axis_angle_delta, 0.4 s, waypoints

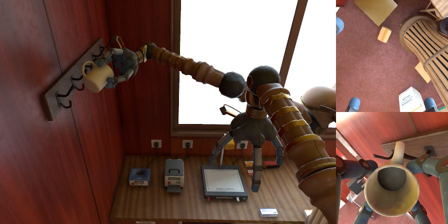R 1011 -186 1041, 59 80 -7, 13 -19 -97, 73, tips 0 -45 177, 45 1 177, 1 47 177, -47 0 177. L 488 100 862, 0 0 -100, 0 -100 0, 195, tips 0 110 179, 110 0 179, 0 -110 179, -110 0 179. Camera 724 691 1413, 3 -85 -53, -100 -3 -1

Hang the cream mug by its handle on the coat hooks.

right position: 1.8 0.1 -1.9; rotation: 0.42 0.18 -0.89 0.8; gripper: 5.8; thumb: 0.0 1.9 -0.8; index: -2.6 -0.6 -1.1; middle: -0.7 -2.9 -1.2; ring: 3.1 0.6 -1.3
left position: 0.0 0.0 0.0
